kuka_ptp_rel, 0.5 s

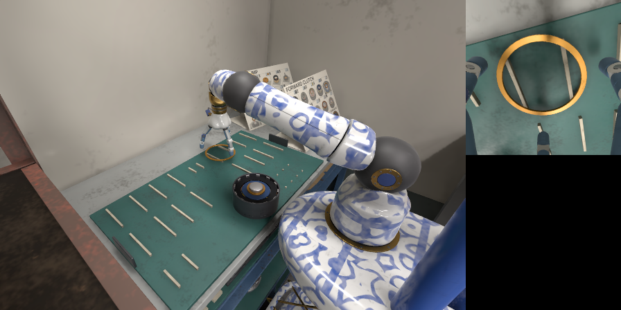R joints -15 71 -61 66 60 74 93, 641 -129 61, 0 0 -100, -69 -72 -1, 140, tips 0 -78 147, 67 39 146, -68 39 147. Torso joints 511. Base. Camera 40 482 562, 55 -63 -54, -76 -65 -1

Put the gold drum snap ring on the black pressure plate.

PTP_REL {A1 0.58, A2 2.51, A3 1.91, A4 -0.39, A5 1.01, A6 -2.73, A7 0.00}
GRIP(140.1)
